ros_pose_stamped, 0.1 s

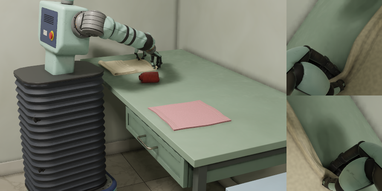R 596 42 813, -4 0 -100, 99 11 -4, 5, tips 13 31 104, 18 49 106, 3 48 105. L 625 267 811, -3 2 -100, -92 38 4, 4, tips 14 -34 101, 17 -49 104, 3 -51 104. Base. Camera -691 -1866 1445, 50 80 -33, 85 -53 0
right_pose: {position: {x: 0.5960, y: 0.0420, z: 0.8133}, orientation: {x: -0.667, y: -0.745, z: 0.014, w: 0.013}}
right_gripper: {position: 0.0054}
right_thumb: {thumb_x: 0.0128, thumb_y: 0.0308, thumb_z: 0.1039}
right_index: {index_x: 0.0178, index_y: 0.0493, index_z: 0.1062}
right_middle: {middle_x: 0.0033, middle_y: 0.0484, middle_z: 0.1051}
left_pose: {position: {x: 0.6246, y: 0.2666, z: 0.8113}, orientation: {x: 0.555, y: -0.831, z: -0.016, w: 0.010}}
left_gripper: {position: 0.0039}
left_thumb: {thumb_x: 0.0142, thumb_y: -0.0337, thumb_z: 0.1014}
left_index: {index_x: 0.0171, index_y: -0.0492, index_z: 0.1039}
left_middle: {middle_x: 0.0032, middle_y: -0.0514, middle_z: 0.1037}
base: {forward: 0.0000, left: 0.0000, turn_left: 0.000}

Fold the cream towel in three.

right_pose: {position: {x: 0.5936, y: 0.0410, z: 0.8088}, orientation: {x: -0.666, y: -0.746, z: 0.017, w: 0.013}}
right_gripper: {position: 0.0000}
right_thumb: {thumb_x: 0.0127, thumb_y: 0.0325, thumb_z: 0.1041}
right_index: {index_x: 0.0177, index_y: 0.0420, index_z: 0.1054}
right_middle: {middle_x: 0.0033, middle_y: 0.0434, middle_z: 0.1051}
left_pose: {position: {x: 0.6228, y: 0.2679, z: 0.8084}, orientation: {x: 0.555, y: -0.832, z: -0.017, w: 0.011}}
left_gripper: {position: 0.0000}
left_thumb: {thumb_x: 0.0142, thumb_y: -0.0406, thumb_z: 0.0994}
left_index: {index_x: 0.0168, index_y: -0.0432, index_z: 0.1019}
left_middle: {middle_x: 0.0032, middle_y: -0.0480, middle_z: 0.1029}
base: {forward: 0.0001, left: 0.0000, turn_left: 0.000}
